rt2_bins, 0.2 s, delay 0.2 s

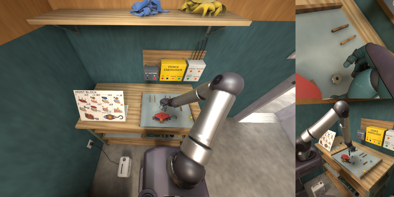R 546 27 89, 0 0 -100, 90 44 0, 42, tips 15 5 125, 15 80 125, 6 44 74, -10 40 66, -22 39 59. Base. Camera 19 155 864, 63 2 -78, 3 -100 0

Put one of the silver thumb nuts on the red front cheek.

0 127 128 128 128 128 128 180 128 126 128 128 125 127 128 128 128 128 128 128 128 128 128 128 128 128
